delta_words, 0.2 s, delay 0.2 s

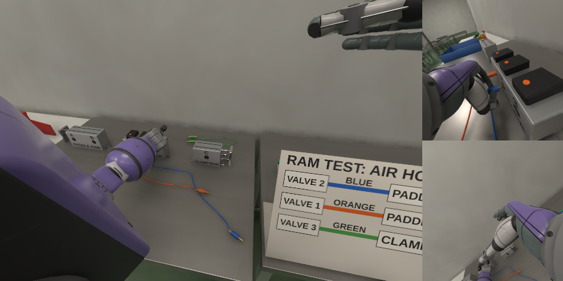R 129 18 215, -72 23 65, 67 1 74, 96, tips 15 -12 123, 21 106 124, 4 106 125, -13 107 122. L -313 551 613, -9 93 36, 96 17 -20, 3, tips 18 -33 106, 18 -58 108, 7 -45 63, -10 -43 56. Base. Head 41 38. Camera 591, 0 61 79, 100 0 0

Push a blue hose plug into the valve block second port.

R right 0 L right 1 away 2 close 3t501488495i502512493m500500500r500500500 B500500500
